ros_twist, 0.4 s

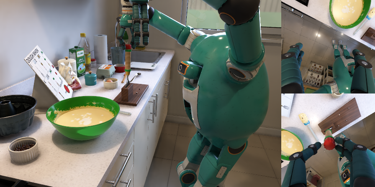R 411 -142 295, 1 0 -100, -80 -60 -1, 36, tips 0 -27 145, 12 26 147, -12 26 147. L 424 279 400, 0 1 -100, 0 -100 -1, 126, tips 0 75 145, 12 -74 147, -12 -74 147. Base. Camera 522 978 497, -15 -92 -37, -99 15 2

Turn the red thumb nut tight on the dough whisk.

right_twist: {linear: {x: 0.000, y: -0.006, z: 0.001}, angular: {x: -0.01, y: 0.00, z: 0.01}}
right_gripper: {position: 0.017}
right_thumb: {thumb_x: 0.000, thumb_y: 0.029, thumb_z: 0.000}
right_index: {index_x: 0.000, index_y: -0.030, index_z: 0.000}
right_middle: {middle_x: 0.000, middle_y: -0.030, middle_z: 0.000}
left_twist: {linear: {x: 0.000, y: 0.000, z: 0.000}, angular: {x: 0.00, y: 0.00, z: 0.00}}
left_gripper: {position: 0.126}
left_thumb: {thumb_x: 0.000, thumb_y: 0.000, thumb_z: 0.000}
left_index: {index_x: 0.000, index_y: 0.000, index_z: 0.000}
left_middle: {middle_x: 0.000, middle_y: 0.000, middle_z: 0.000}
cmd_vel: {linear: {x: 0.000, y: 0.000}, angular: {z: 0.000}}
